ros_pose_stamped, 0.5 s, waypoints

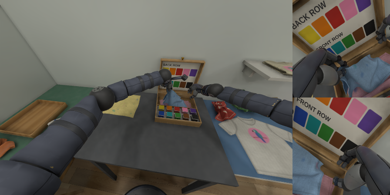R 722 -273 896, 25 15 -96, 97 0 25, 31, tips 15 24 124, 24 69 125, 6 69 125, -10 40 66, -21 39 60. L 701 -104 937, 7 -17 -98, -99 11 -9, 0, tips 20 -51 120, 30 -57 126, 5 -44 120, -10 -43 56, -22 -42 51. Base. Head 5 42. Camera 134 7 1371, 74 7 -67, 9 -100 0
right_pose: {position: {x: 0.7217, y: -0.2731, z: 0.8960}, orientation: {x: 0.693, y: 0.706, z: 0.144, w: 0.035}}
right_gripper: {position: 0.0307}
right_thumb: {thumb_x: 0.0151, thumb_y: 0.0237, thumb_z: 0.1242}
right_index: {index_x: 0.0238, index_y: 0.0694, index_z: 0.1254}
right_middle: {middle_x: 0.0062, middle_y: 0.0693, middle_z: 0.1254}
right_ring: {ring_x: -0.0099, ring_y: 0.0402, ring_z: 0.0659}
right_little: {little_x: -0.0212, little_y: 0.0390, little_z: 0.0596}
left_pose: {position: {x: 0.7013, y: -0.1045, z: 0.9373}, orientation: {x: 0.663, y: -0.743, z: 0.087, w: 0.031}}
left_gripper: {position: 0.0000}
left_thumb: {thumb_x: 0.0198, thumb_y: -0.0515, thumb_z: 0.1203}
left_index: {index_x: 0.0303, index_y: -0.0573, index_z: 0.1264}
left_middle: {middle_x: 0.0049, middle_y: -0.0435, middle_z: 0.1200}
left_ring: {ring_x: -0.0100, ring_y: -0.0428, ring_z: 0.0560}
left_little: {little_x: -0.0218, little_y: -0.0416, little_z: 0.0512}
base: {forward: 0.0000, left: 0.0000, turn_left: 0.000}
head: {pan: 0.088, tilt: 0.731}

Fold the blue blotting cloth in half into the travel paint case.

right_pose: {position: {x: 0.7217, y: -0.2729, z: 0.8960}, orientation: {x: 0.692, y: 0.706, z: 0.144, w: 0.035}}
right_thumb: {thumb_x: 0.0150, thumb_y: 0.0233, thumb_z: 0.1242}
right_index: {index_x: 0.0239, index_y: 0.0693, index_z: 0.1254}
right_middle: {middle_x: 0.0062, middle_y: 0.0692, middle_z: 0.1254}
right_ring: {ring_x: -0.0099, ring_y: 0.0402, ring_z: 0.0661}
right_little: {little_x: -0.0210, little_y: 0.0389, little_z: 0.0596}
left_pose: {position: {x: 0.6773, y: -0.1028, z: 0.9266}, orientation: {x: 0.663, y: -0.743, z: 0.086, w: 0.032}}
left_thumb: {thumb_x: 0.0197, thumb_y: -0.0718, thumb_z: 0.1076}
left_index: {index_x: 0.0199, index_y: -0.0369, index_z: 0.1174}
left_middle: {middle_x: 0.0046, middle_y: -0.0394, middle_z: 0.1166}
left_ring: {ring_x: -0.0102, ring_y: -0.0431, ring_z: 0.0558}
left_little: {little_x: -0.0212, little_y: -0.0409, little_z: 0.0514}
base: {forward: 0.0001, left: 0.0000, turn_left: 0.000}
head: {pan: 0.090, tilt: 0.732}
